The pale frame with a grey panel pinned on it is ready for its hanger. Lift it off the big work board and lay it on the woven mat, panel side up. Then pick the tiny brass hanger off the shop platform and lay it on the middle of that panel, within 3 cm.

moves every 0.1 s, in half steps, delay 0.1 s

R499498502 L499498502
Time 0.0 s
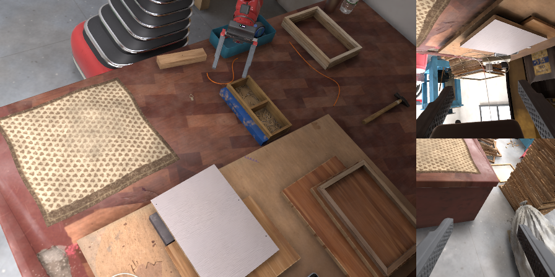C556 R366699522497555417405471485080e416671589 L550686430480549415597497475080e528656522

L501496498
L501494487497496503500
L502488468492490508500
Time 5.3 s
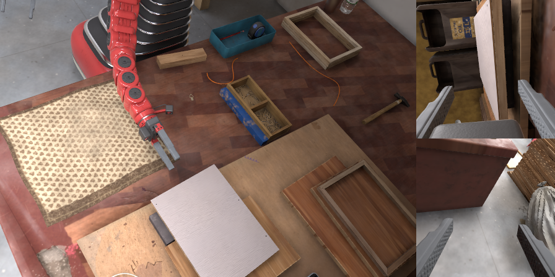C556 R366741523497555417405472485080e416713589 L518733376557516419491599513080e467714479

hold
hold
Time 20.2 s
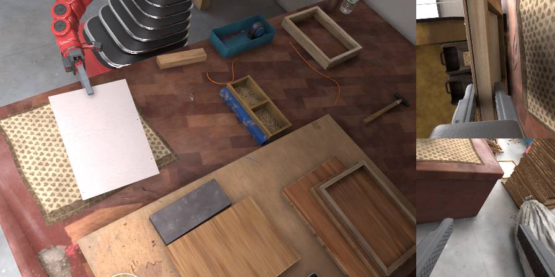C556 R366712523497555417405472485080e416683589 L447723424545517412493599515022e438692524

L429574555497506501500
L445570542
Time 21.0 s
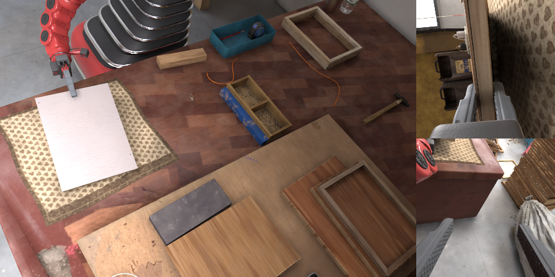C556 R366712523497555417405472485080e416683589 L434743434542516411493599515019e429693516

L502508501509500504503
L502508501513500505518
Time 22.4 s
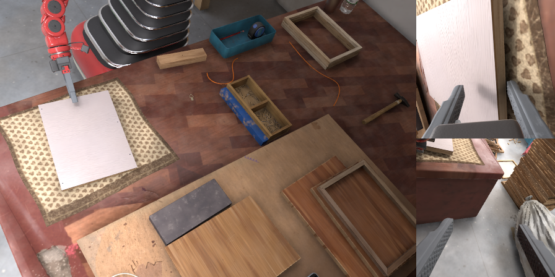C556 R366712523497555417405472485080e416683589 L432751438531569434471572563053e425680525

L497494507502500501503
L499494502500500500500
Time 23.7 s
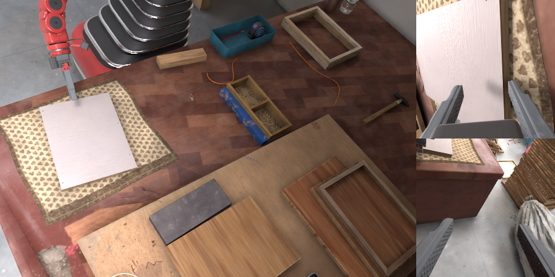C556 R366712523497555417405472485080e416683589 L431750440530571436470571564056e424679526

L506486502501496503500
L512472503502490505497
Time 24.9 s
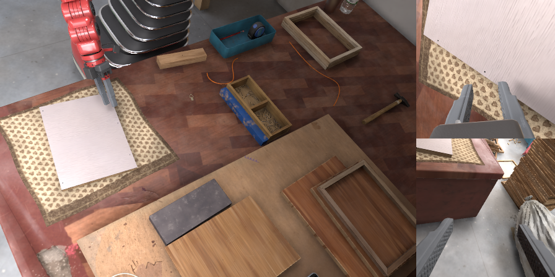C556 R366712523497555417405472485080e416683589 L466740429533586460427550547031e428670505

L614496483512462523500e569496408
L610500507512462523500e571496426
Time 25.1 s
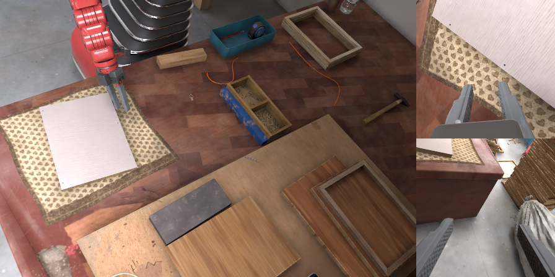C556 R366712523497555417405472485080e416683589 L476740426531589467419543540031e434670496

L607506539511462524500e569496451
L605510560510462524497e572504470
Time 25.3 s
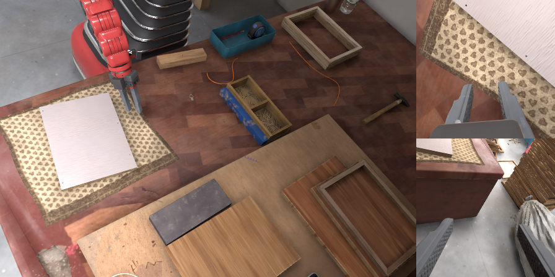C556 R366712522497555417405472485080e416683589 L488741428527593475411534530031e443670487

L605514575510462522500e574508479
L605516581510462522500e579510483
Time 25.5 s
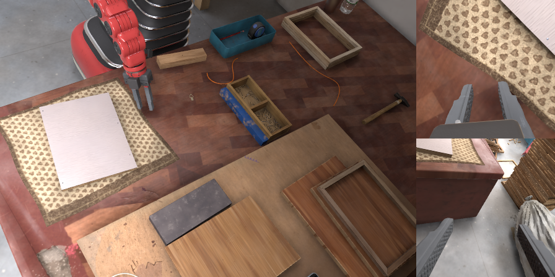C556 R366712522497555417405472485080e416683589 L494742433524595479407529522031e446670486

L603516585512460523500
L601516584512462523500
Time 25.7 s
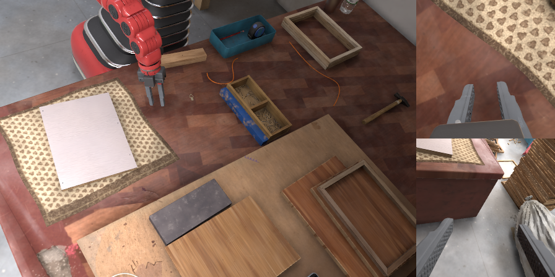C556 R366712522497555417405472485080e416683589 L503743440520597484403522512028e453671485

L601516584512462523500
L599516583512462523500
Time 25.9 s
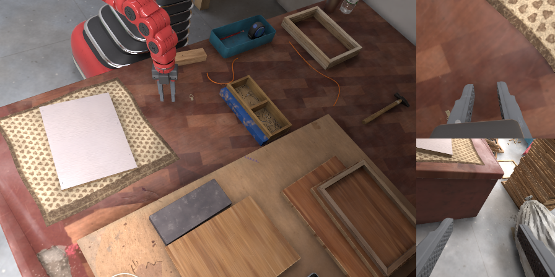C556 R366712522497555417405472485080e416683589 L512745447515598490401515502028e460672484

L596516582512462523500e615508495
L590514575511466520500e611504499
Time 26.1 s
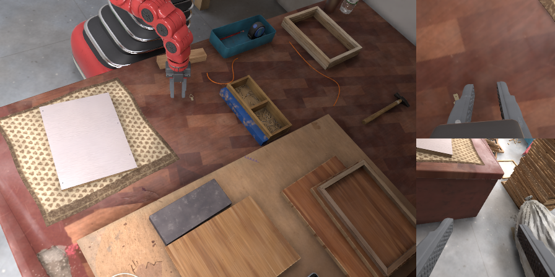C556 R366712522497555417405472485080e416683589 L523747455508600496401507488028e475674483

L572508561508474517500e592502502
L551504543504482510500e568500505
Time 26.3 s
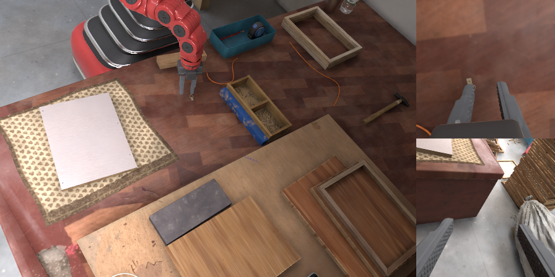C556 R366712522497555417405472485080e416683589 L528748460504600498402503481028e480674483

L527500524501490507500e537500505
L512500514501494503500
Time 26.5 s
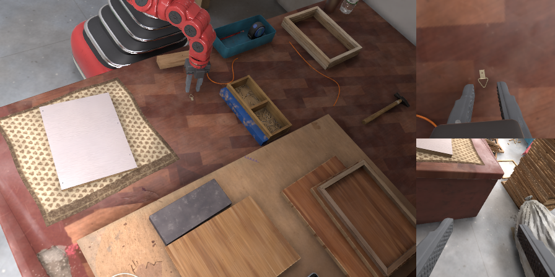C556 R366712522497555417405472485080e416683589 L533749464500600500403500475028e488674483

hold
hold
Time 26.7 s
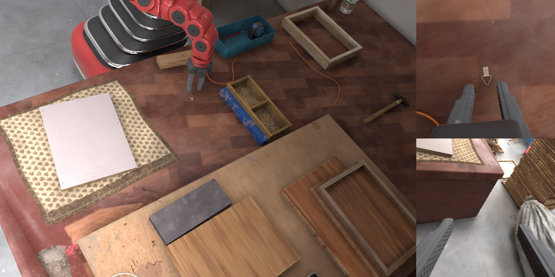C556 R366712522497555417405472485080e416683589 L533749464500600500403500475028e489674484

hold
L498504499
L498512499
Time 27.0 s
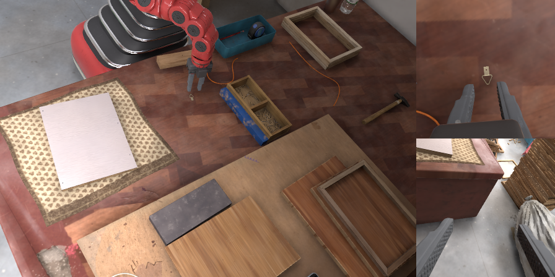C556 R366712522497555417405472485080e416683589 L533749464500600500403500474028e489675484

L498526499
L498538499500498500500
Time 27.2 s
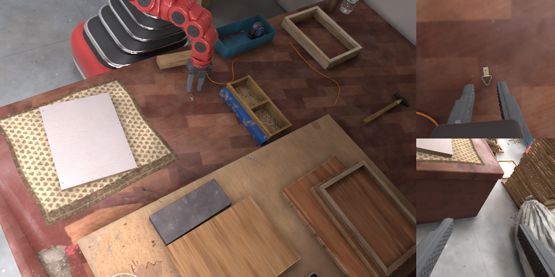C556 R366712522497555417405472485080e416683589 L533750464500600500403500474028e489675484

L498542499
L498540499
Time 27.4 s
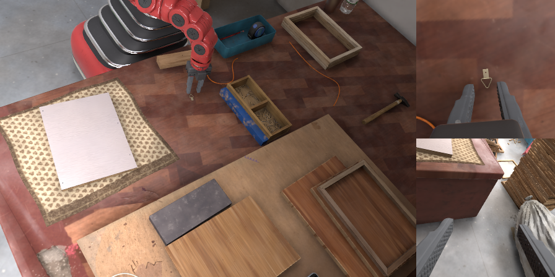C556 R366712522497555417405472485080e416683589 L533754464500600501403500474028e490677484

L497530501
L498522499
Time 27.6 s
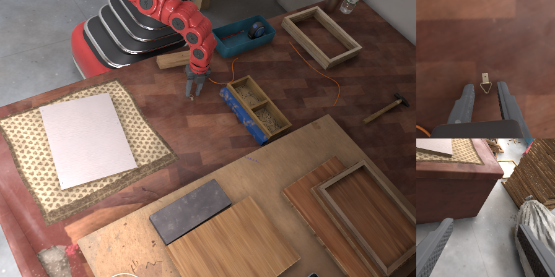C556 R366712522497555417405472485080e416683589 L533757464500600501404500473028e490677485

L500512500
L502506501e504510510
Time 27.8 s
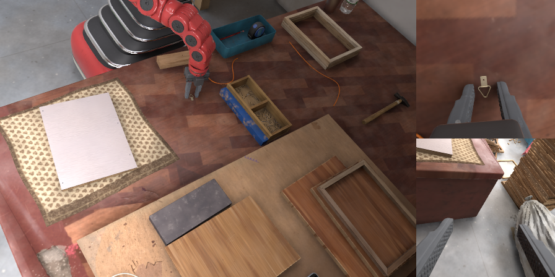C556 R366712522497555417405472485080e416683589 L532759464500600501404500474028e490678485

hold
hold
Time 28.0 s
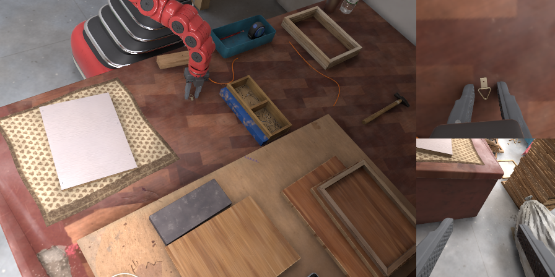C556 R366712522497555417405472485080e416683589 L533760464500600500404500473028e491679486

hold
L501502503500500500500
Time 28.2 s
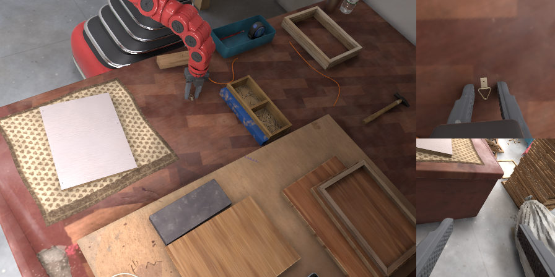C556 R366712522497555417405472485080e416683589 L533760464500600500404500473028e491679486

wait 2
L501502503500500500497
L501502503500500500496
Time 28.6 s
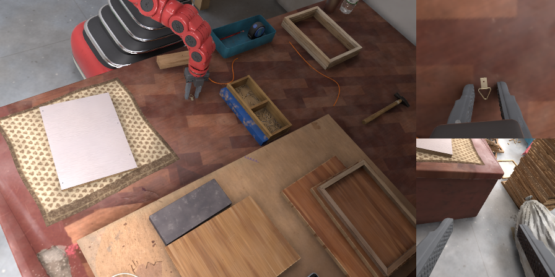C556 R366712522497555417405472485080e416683589 L533760464500600500404500473028e491680486

hold
L502502501500500500497
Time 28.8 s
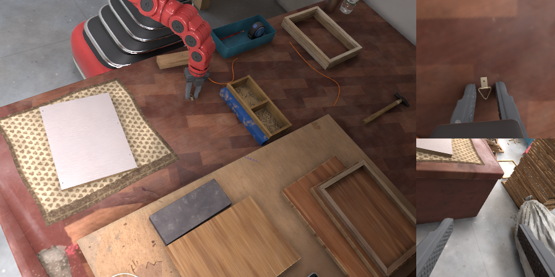C556 R366712522497555417405472485080e416683589 L533760464500600500404500473024e491680487

hold
L500502500500500500497
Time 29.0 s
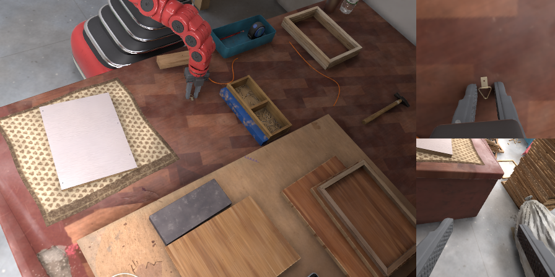C556 R366712523497555417405472485080e416683589 L533760464500600500404500473021e491680487

hold
L500502500500500500497
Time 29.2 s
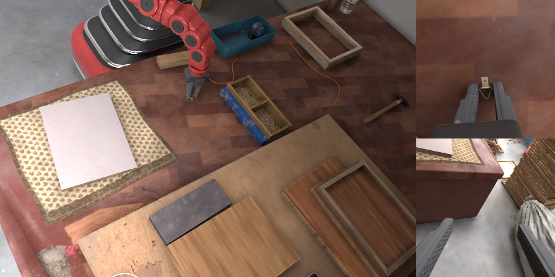C556 R366712523497555417405472485080e416683589 L533760464500600500404500473018e491680487

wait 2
L502496501
L500488500
L500472500
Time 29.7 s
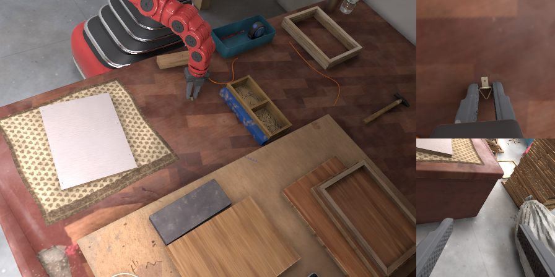C556 R366712522497555417405472485080e416683589 L533760464500600500404500473017e491679486

L500454500
L500450500
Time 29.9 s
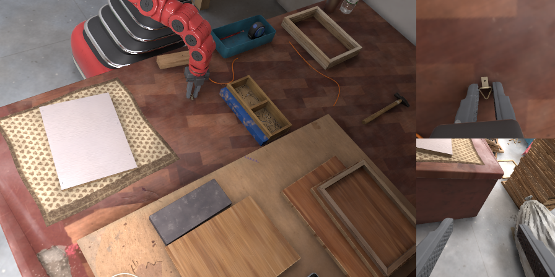C556 R366712522497555417405472485080e416683589 L533758464500600500404500473017e490679486

L500456500
L500470500
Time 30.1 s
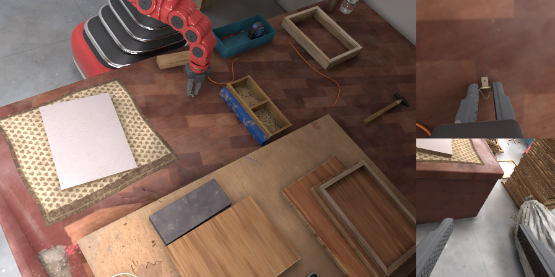C556 R366712522497555417405472485080e416683589 L533754464500600500404500473017e489678486

hold
hold
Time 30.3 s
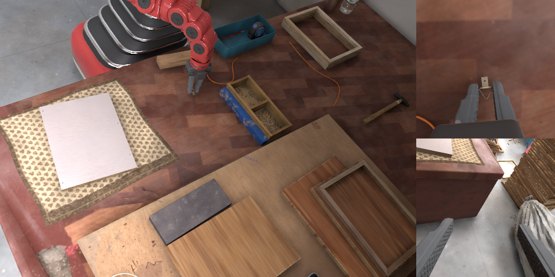C556 R366712522497555417405472485080e416683589 L533750464500600500404500473017e489677485

hold
hold
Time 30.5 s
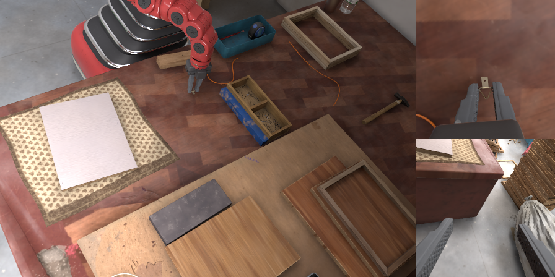C556 R366712522497555417405472485080e416683589 L533750464500600500404500473017e489677485

L493496495
L488496488500502500500
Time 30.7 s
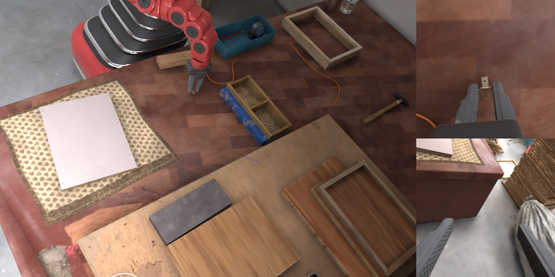C556 R366712522497555417405472485080e416683589 L532750464500600500404500473017e489676485

L474494478500506500500
L464492467500508500500
